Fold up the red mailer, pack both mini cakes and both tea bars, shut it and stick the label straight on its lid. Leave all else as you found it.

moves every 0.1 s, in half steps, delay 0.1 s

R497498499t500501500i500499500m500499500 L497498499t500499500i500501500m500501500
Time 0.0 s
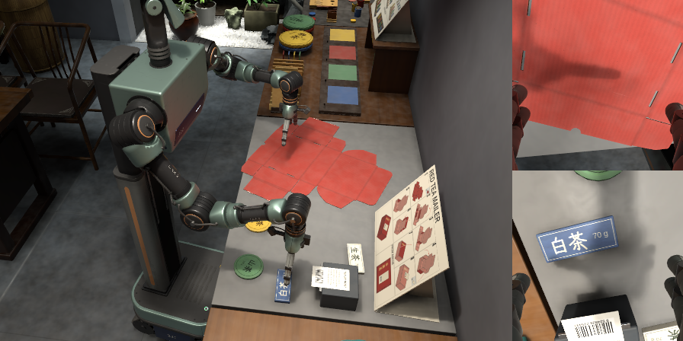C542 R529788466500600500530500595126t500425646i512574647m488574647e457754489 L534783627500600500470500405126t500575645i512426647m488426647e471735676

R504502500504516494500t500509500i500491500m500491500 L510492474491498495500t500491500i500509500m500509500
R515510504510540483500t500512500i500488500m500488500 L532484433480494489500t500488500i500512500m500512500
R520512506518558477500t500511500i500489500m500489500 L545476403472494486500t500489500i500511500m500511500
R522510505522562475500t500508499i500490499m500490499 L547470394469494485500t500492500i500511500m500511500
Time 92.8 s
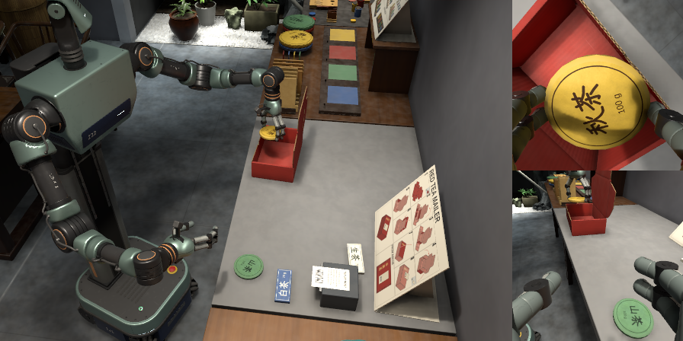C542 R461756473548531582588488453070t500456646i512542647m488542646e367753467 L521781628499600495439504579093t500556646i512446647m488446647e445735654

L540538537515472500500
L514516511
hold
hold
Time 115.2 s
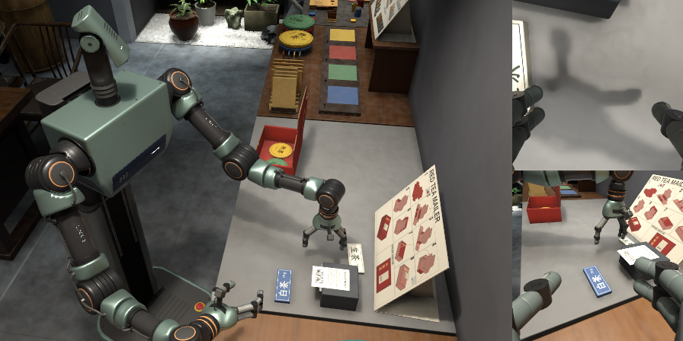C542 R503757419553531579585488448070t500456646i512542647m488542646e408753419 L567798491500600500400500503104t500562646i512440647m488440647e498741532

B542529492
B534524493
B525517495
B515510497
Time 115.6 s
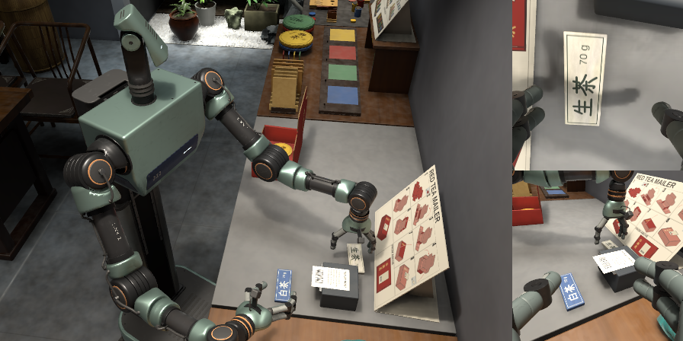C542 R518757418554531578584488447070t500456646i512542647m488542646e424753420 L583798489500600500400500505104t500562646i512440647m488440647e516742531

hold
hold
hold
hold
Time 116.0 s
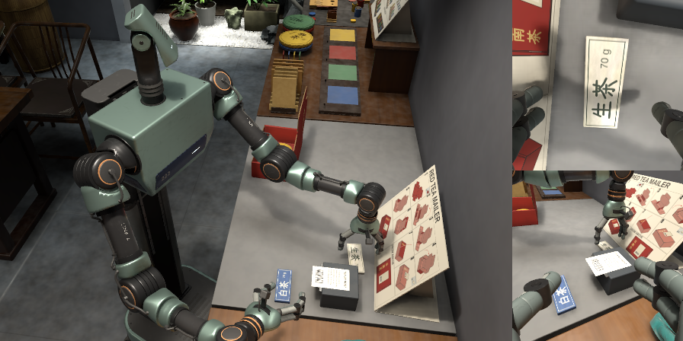C542 R519756417554531578584488446070t500456646i512542647m488542646e425753420 L586798488500600500400500506104t500562646i512440647m488440647e518742531

hold
hold
hold
hold
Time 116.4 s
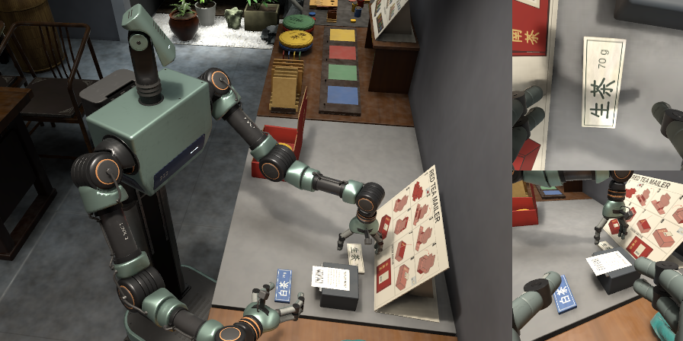C542 R520757417554531578584488446070t500456646i512542647m488542646e426753420 L586798488500600500400500506104t500562646i512440647m488440647e518741530

hold
hold
L506496499t500497500i500502500m500502500
L512496497t500489500i500510500m500510500
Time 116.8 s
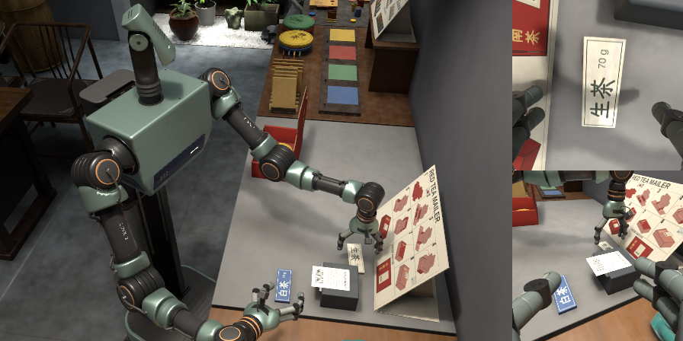C542 R520757417554531578584488446070t500456646i512542647m488542646e426753420 L586798488500600500400500506104t500562646i512440647m488440647e518741530

L510494498t500488500i500511500m500511500
L503496501t500499500i500501500m500501500
Lt500495500i500503500m500503500
Lt500502500i500503500m500503500
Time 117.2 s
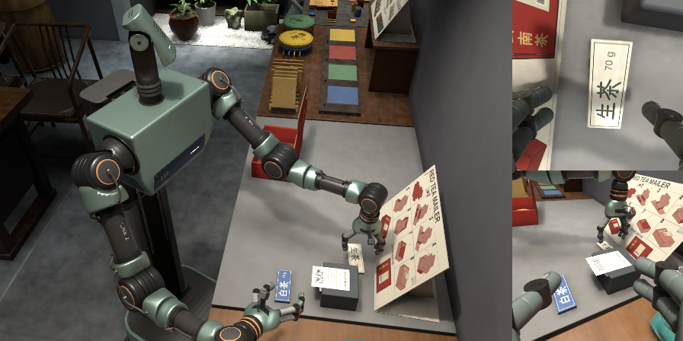C542 R520757417554531578584488446070t500456646i512542647m488542646e426753420 L588798488500600500400500506088t500553646i512448647m488448647e520739530

Lt500499500
Lt500498500
Lt500494500i500504500m500504500
L494510501i500506500m500506500
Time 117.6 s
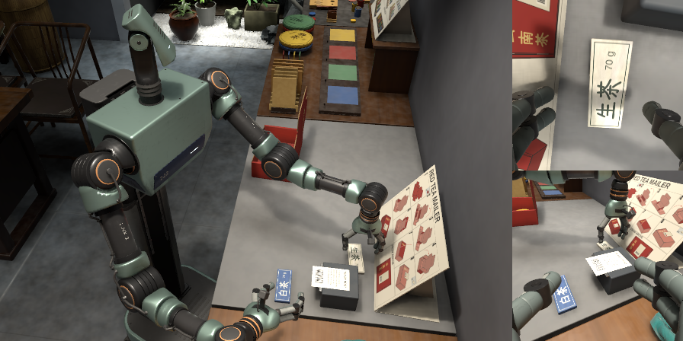C542 R520757417554531578584488446070t500456646i512542647m488542646e426753420 L588798488500600500400500506081t500550646i512452647m488452647e520739530

L482532499500502500500t500490500i500504500m500504500
L478548499i500505500m500505500
L485544500i500505500m500505500
L494534501t500500499
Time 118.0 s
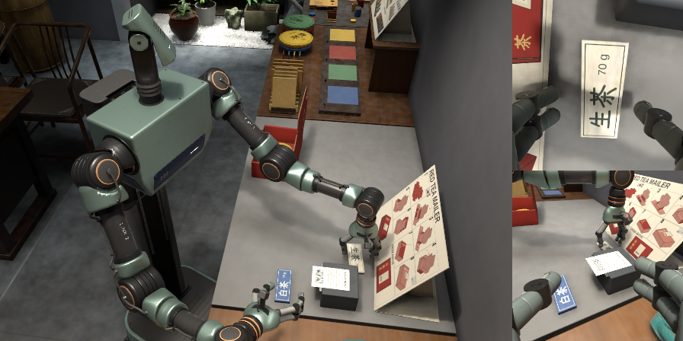C542 R520757417554531578584488446070t500456646i512542647m488542646e426753420 L585805487500600500400500506067t500542646i512457647m488457647e518741530

L496526502t500498500i500502500m500502500
L496518502t500492498i500506499m500506499
Lt500497500i500502500m500502500
Lt500501500i500501500
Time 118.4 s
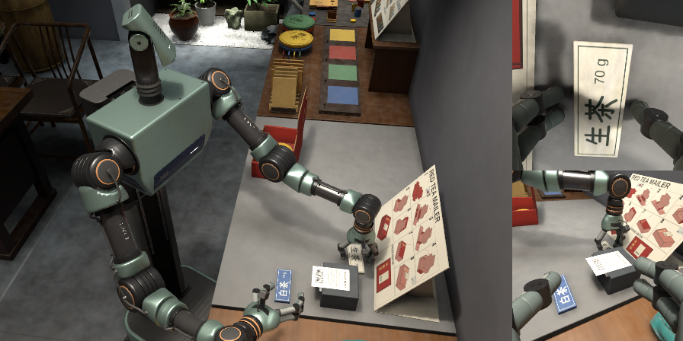C542 R520757417554531578584488446070t500456646i512542647m488542646e426753420 L585809487500600500400500506058t500537645i512461646m488461646e518741530

Li500499500m500499500
Lt500503500
Lt500495500i500505500m500505500
hold
hold
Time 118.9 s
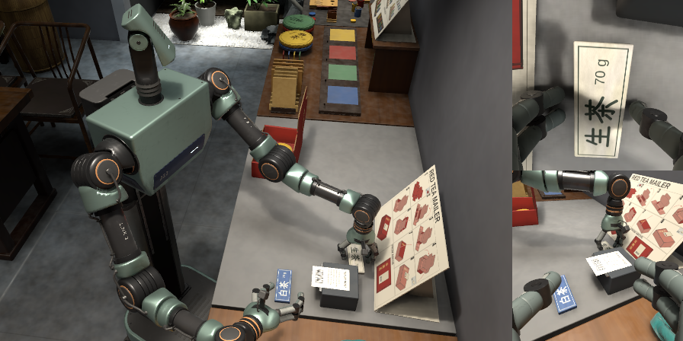C542 R520757417554531578584488446070t500456646i512542647m488542646e426753420 L585810487500600500400500506058t500538645i512462646m488462646e518741529

Lt500495500i500505500m500505500
Lt500495500i500505500m500505500
L497504503t500495500i500505500m500505500
Lt500495500i500505500m500505500
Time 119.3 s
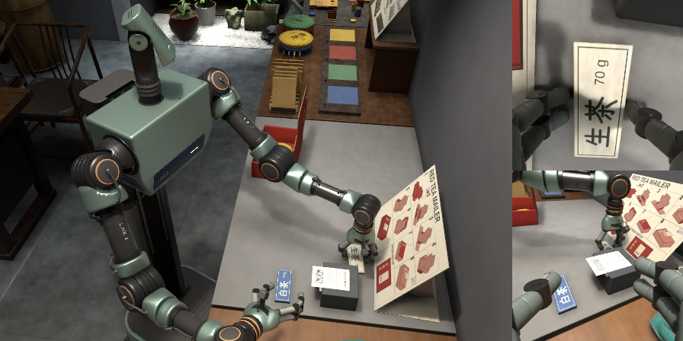C542 R520757417554531578584488446070t500456646i512542647m488542646e426753420 L585809487500600500400500506049t500533646i512467646m488467646e518741529

Lt500495500i500505500m500505500
Lt500499500i500505500m500505500
Li500500501m500500501
Lt500493498i500504499m500503499
Lt500487496i500507498m500507498
Lt500482495i500511497m500511497
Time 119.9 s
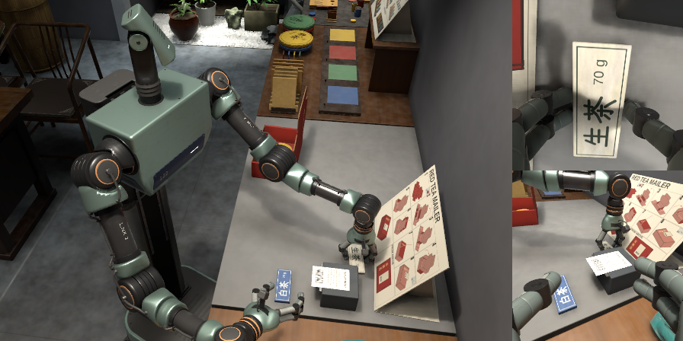C542 R520757417554531578584488446070t500456646i512542647m488542646e426753420 L585810487500600500400500506044t500531645i512470646m488469646e518741529

Lt500484496i500512498
L495498504m500512498
L495486504
L497466503
L498440501
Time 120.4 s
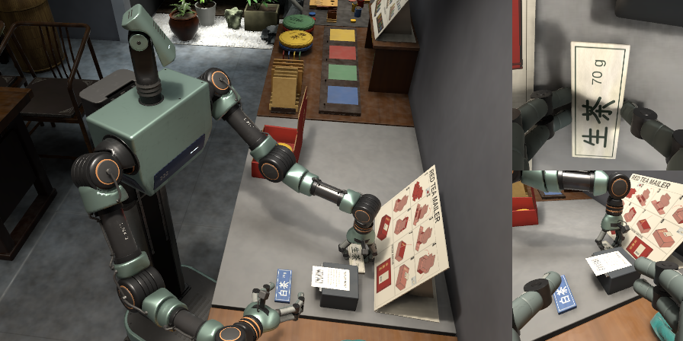C542 R520757417554531578584488446070t500456646i512542647m488542646e426753420 L585807487500600500400500506043t500529645i512470646m488470646e517741530

L501424506499500498500
L509424516501498497500
L518428525501498497500
L521430528501498497500
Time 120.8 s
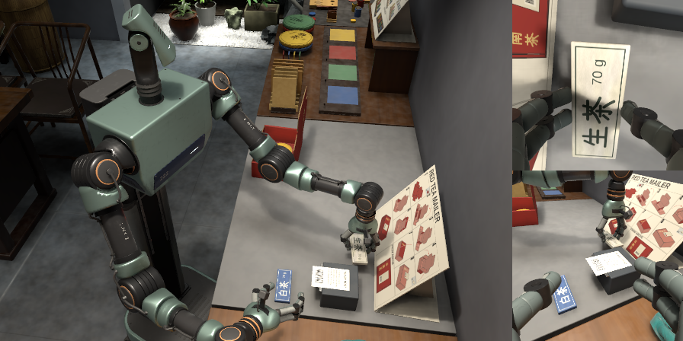C542 R520757417554531578584488446070t500456646i512542647m488542646e426753420 L586794489501600500400501506043t500529645i512470646m488470646e518742531

L515442524501498497500
L506466513501498497500
hold
L498498501
